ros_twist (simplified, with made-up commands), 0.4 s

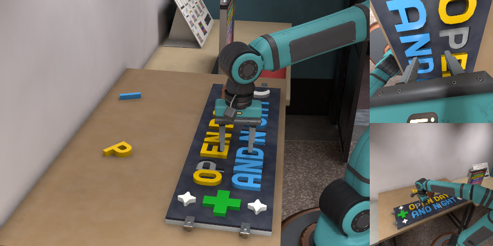R 405 151 68, 0 0 -100, 100 1 0, 59. Base. Camera 419 1253 718, 9 -88 -47, -99 -10 0

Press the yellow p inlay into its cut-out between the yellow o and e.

twist: {linear: {x: 0.279, y: -0.046, z: 0.001}, angular: {x: 0.01, y: 0.01, z: 0.75}}
gripper: {position: 0.059}
cmd_vel: {linear: {x: 0.000, y: 0.000}, angular: {z: 0.000}}
